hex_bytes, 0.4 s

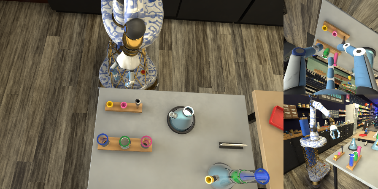R -35 844 395, -16 93 -33, 98 12 -13, 43, tips 0 -31 146, 25 14 146, -25 14 146. Camera 1082, 4 93 36, 100 -5 0

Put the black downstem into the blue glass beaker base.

75A9E99CC676819DC4A67800800800800800800800800800
